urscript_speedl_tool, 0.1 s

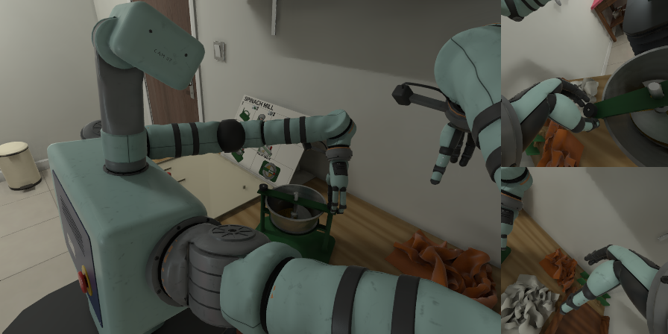R 323 233 406, 0 100 0, 75 0 66, 81, tips 13 -10 103, 18 89 104, 3 89 105. L 215 454 601, -1 100 0, -1 0 100, 34, tips 12 -16 105, 18 -63 105, 3 -63 105. Base. Camera 629, 0 50 87, 100 0 0

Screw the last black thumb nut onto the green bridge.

speedl(in_tool([0.000, 0.000, 0.000, 0.00, 0.00, 0.00]), a=5) # right
rq_move(0) # right
set_thumb([0.000, 0.000, 0.000]) # right
set_index([0.000, 0.000, 0.000]) # right
set_middle([0.000, 0.000, 0.000]) # right
speedl(in_tool([0.000, 0.000, 0.007, 0.00, 0.01, -0.87]), a=5) # left
rq_move(148) # left
set_thumb([0.000, 0.000, 0.000]) # left
set_index([0.000, 0.000, 0.000]) # left
set_middle([0.000, 0.000, 0.000]) # left
set_base([0.000, 0.000, 0.00])
